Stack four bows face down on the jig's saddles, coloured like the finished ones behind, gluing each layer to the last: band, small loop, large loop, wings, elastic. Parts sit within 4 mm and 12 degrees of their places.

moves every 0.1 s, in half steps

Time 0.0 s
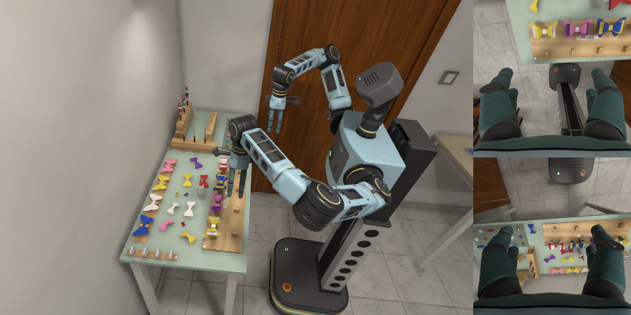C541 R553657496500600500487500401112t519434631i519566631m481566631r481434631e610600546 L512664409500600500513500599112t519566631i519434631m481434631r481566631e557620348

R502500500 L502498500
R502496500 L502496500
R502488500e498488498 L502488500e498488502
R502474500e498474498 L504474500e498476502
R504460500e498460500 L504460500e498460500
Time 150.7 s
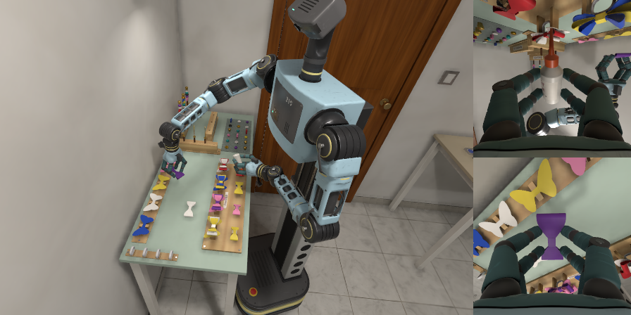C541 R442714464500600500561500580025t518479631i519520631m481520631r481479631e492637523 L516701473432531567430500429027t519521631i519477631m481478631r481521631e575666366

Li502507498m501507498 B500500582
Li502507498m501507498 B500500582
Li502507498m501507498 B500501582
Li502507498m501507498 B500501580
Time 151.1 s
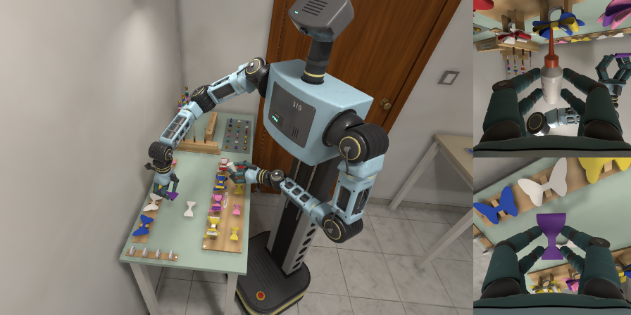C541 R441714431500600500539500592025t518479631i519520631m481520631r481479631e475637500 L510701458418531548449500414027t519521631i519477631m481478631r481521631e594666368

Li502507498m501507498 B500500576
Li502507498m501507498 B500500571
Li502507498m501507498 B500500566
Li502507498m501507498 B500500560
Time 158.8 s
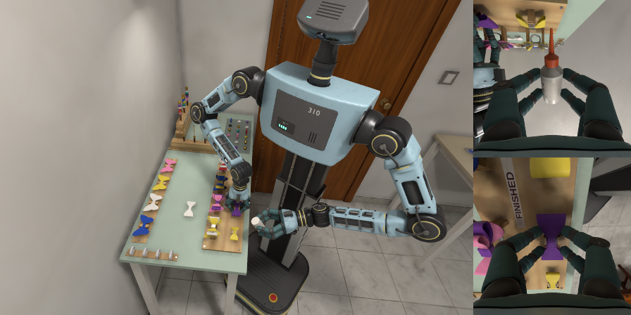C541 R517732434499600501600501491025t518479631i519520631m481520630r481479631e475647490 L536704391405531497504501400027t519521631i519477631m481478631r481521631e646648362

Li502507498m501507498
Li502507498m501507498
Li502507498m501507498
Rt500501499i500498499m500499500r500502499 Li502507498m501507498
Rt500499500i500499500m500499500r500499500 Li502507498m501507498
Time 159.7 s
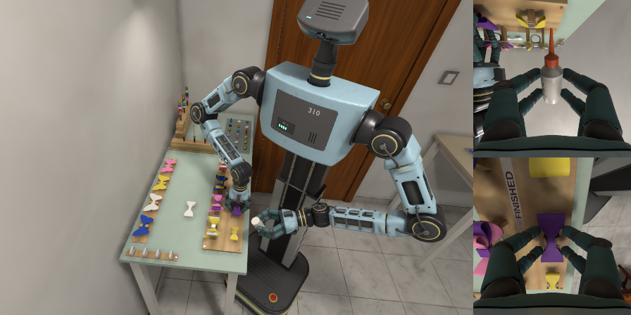C541 R517732434499600501600501491032t518475631i519523631m481523631r481476631e476647490 L536704391405531497504500400027t519521631i519477631m481478631r481521631e647648362

Rm500502500r500498500 Li502507498m501507498
Rm500502500 Li502507498m501507498
R500492502t500499500r500499500 Li502507498m501507498
R500478502 Li502507498m501507498
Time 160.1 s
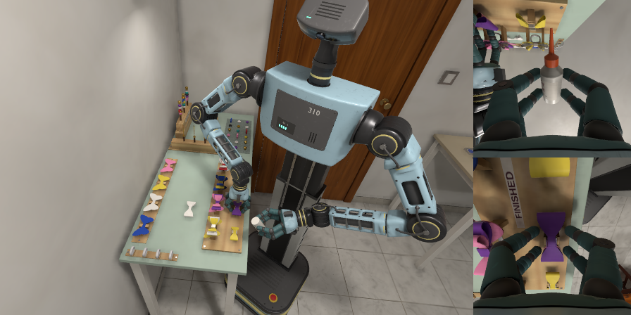C541 R517732434499600501600501491036t518474631i519526631m481526631r481474631e476647490 L536704391405531497504500400027t519521631i519477631m481478631r481521631e647648362

R500456502 L491502505i502507498m501507498
R498432500 L473506511498504500500i502507498m501507498
R474422501498498498500 L444512522498508500500i502507498m501507498
R432428502 L413518534500512500500i502507498m501507498
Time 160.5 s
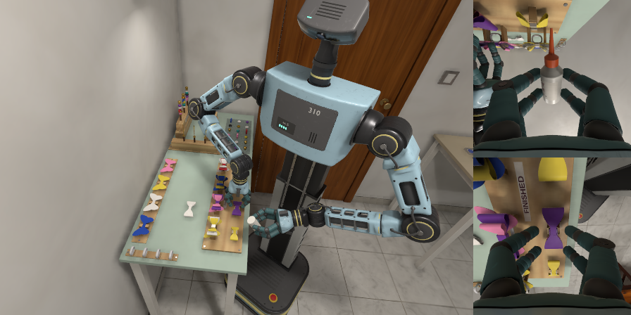C541 R516723434500600501600500491037t518473631i519526631m481526631r481474631e473644492 L533705393405531498502500400027t519521631i519477631m481478631r481521631e644651363

R390448504 L388522543500514500500i502507498m501507498
R362470506500498500500 L374526546500516500500i502507498m501507498
R348486505 L384524543500516500500i502507498m501507498
R344494506500496502500 L407518535500514500500i502507498m501507498
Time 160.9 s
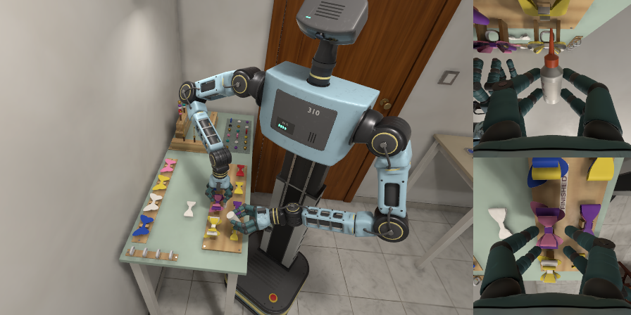C541 R493716435501600500600500493037t518473631i519526631m481526631r481474631e464630496 L512710401405530507493500400027t519521631i519477631m481478631r481521631e629660368

R344498506 L440512523i502507498m501507498
R346504505 L471506513i502507498m501507498
R368524505500498500500 Li502507498m501507498
R402556505 Li502507498m501507498
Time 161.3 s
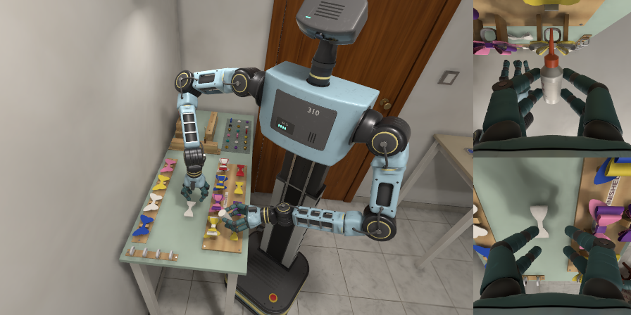C541 R469719436501600501600499495037t518473631i519526631m481526631r481474631e461620498 L506711403405530509490500400027t519521631i519477631m481478631r481521631e622663370

R444574502 Li502507498m501507498
R474572503498498502500 Li502507498m501507498
R494554501 Li502507498m501507498
Li502507498m501507498
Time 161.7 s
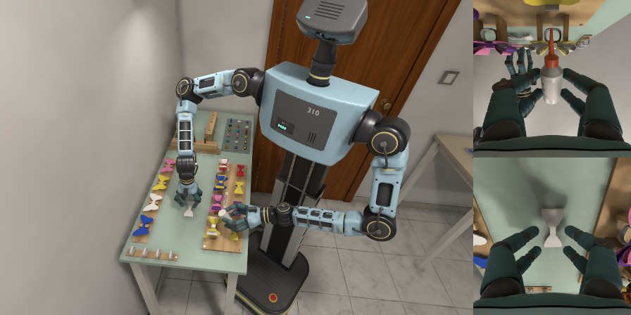C541 R463730436501600500600499496037t518473631i519526631m481526631r481474631e462626495 L506711403405531509490500400027t519521631i519477631m481478631r481521631e622663370

Li502507498m501507498
Li502507498m501507498
Li502507498m501507498
Li502507498m501507498
Li502507498m501508498
Li502507498m501508498
R504498502 L504498500i502507498m501507498
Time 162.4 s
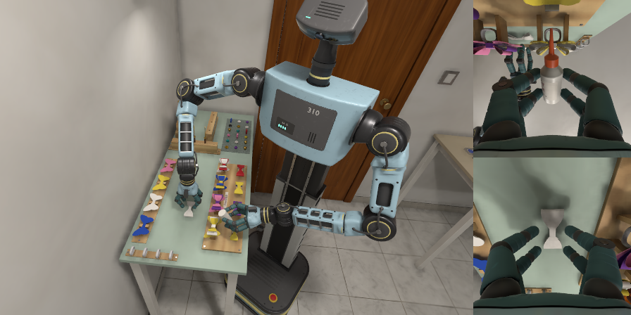C541 R463731436500600500600500496037t518473631i519526631m481526631r481474631e462627495 L506711403405531509490500400027t519521631i519477631m481478631r481521631e622663370

L506498499i502507498m501507498
R504498502 Li502507498m501507498
Li502507498m501508498
Li502507498m501508498
Li502507498m501508498
Li502507498m501507498
R502502500 L502500502i502507498m501507498
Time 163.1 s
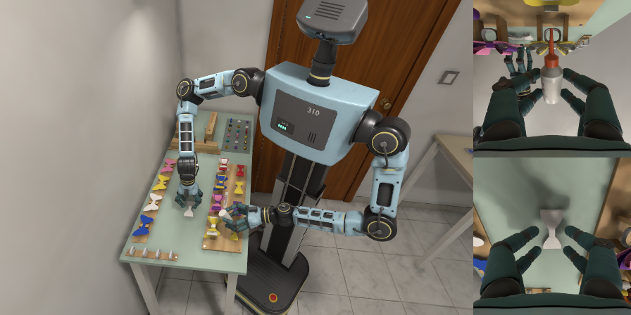C541 R464730436500600500600500496037t518473631i519526631m481526631r481474631e462627495 L506711403405531509490500400027t519521631i519477631m481478631r481521631e622662370

R502518500 L502510502i502507498m501508498
R504534498 L504522502i502507498m501508497
R504544500e506528481 L504528502i502507498m501508497
R504542500 L504528502i502507498m501507498
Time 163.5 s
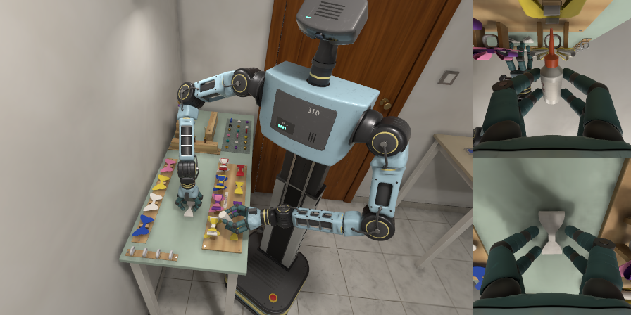C541 R464736436500600500600500496037t518473631i519526631m481526631r481474631e463630494 L506714403405530509490500400027t519521631i519478631m481478631r481521631e621663371

R502528500 L502520500i502507498m501507498
Li502507498m501507498
Li502507498m501507498
Li502507498m501507498
Li502507498m501507498
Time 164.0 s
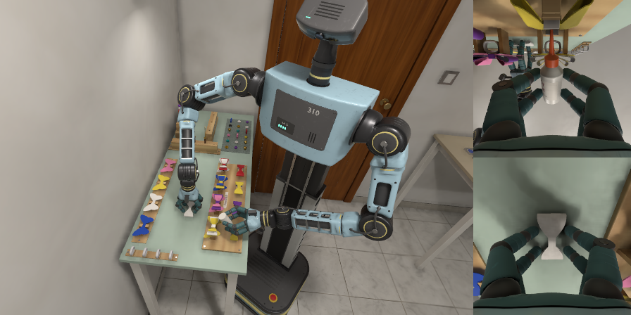C541 R464739436500600500600500496037t518473631i519526631m481526631r481474631e464632492 L506716403405531509490500400027t519521631i519478631m481478631r481521631e620663371

Li502507498m501507498
Rt500509500i500495500m500496500r500504500 Li502507498m501507498
Li502507498m501507498
Rt500504500r500504500 Li502507498m501507498
Rt500503500i500495500m500496500r500504500 L504498502i502507498m501507498
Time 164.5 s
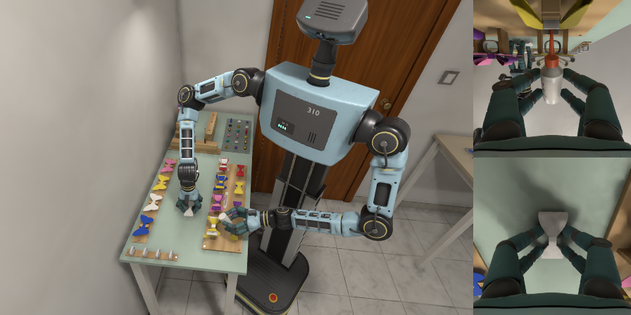C541 R464739436500600500600500496026t518480631i519522631m481523631r481478631e464632492 L506716403405531509490500400027t519521631i519478631m481478631r481521631e620663371

Rt500499500i500501500m500496500r500504500 Li502507498m501507498
Ri500501500m500499500r500501500 Li502507498m501507498
Rt500502499i500495498m500496499r500504499 Li502507498m501507498
Li502507498m501507498
R502492500i500494499 L502490500i502507498m501507498
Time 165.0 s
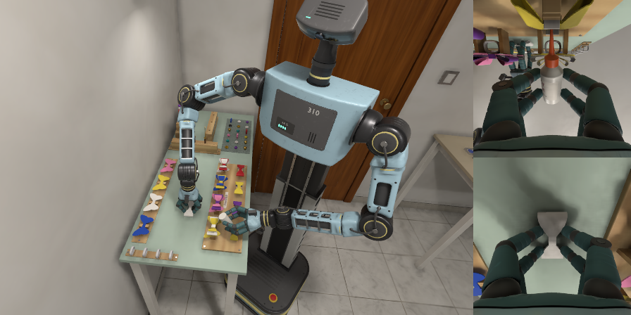C541 R464739436500600500600500496024t518481630i519521630m481521631r481479631e464632492 L506716403405531509490500400027t519521631i519478631m481478631r481521631e620663371

R502476500r500504499 L502472500i502507498m501507498
R502456500i500496500 L519456492500498500500i502507498m501507498
R502436502 L548446478500494500500i502507498m501507498
R512414497500502500500 L582450461500490500500i502507498m501507498
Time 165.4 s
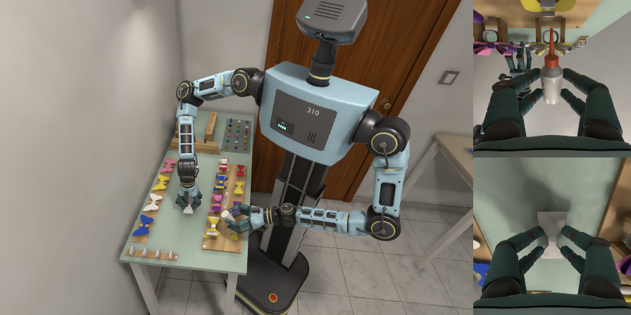C541 R463733435500600500600500496024t518480630i519521631m481521631r481479631e462629494 L509711402405531508491500400027t519521631i519478631m481478631r481521631e625662370

R525392487 L613464445500484500500i502507498m501507498
R553394468 L632476435500482500500i502507498m501507498e605438464
R586418446502502500500 L641484432500480502500i502507498m501507498e600428460
R612450427 L637486432500480502500i502507498m501507498
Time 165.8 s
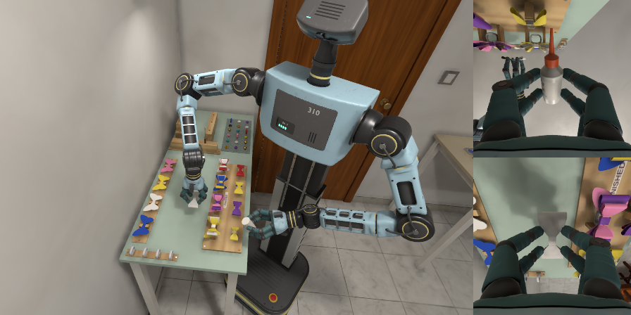C541 R472716430500600500600500494024t518480630i519521631m481521631r481479631e461622496 L531706390405532498502500400027t519521631i519478631m481478631r481521631e642653365

R629476415 L630488435500482502500i502507498m501507498
R635490412500502500500 L611490445500484502500i502507498m501507498
R637496412e536602413 L586492458500488502500i502507498m501507498
R635500412 L557496473500492502500i502507498m501507498
